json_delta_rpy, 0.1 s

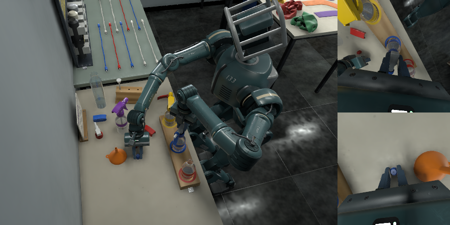R 560 150 17, 8 37 -93, 98 -19 1, 18. L 356 151 186, 1 0 -100, -67 74 -1, 20. Base. Camera 625 754 1087, -20 -60 -78, -96 27 4

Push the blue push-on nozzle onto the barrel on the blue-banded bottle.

{"right": {"grip": 0.00}, "left": {"grip": 0.00}}
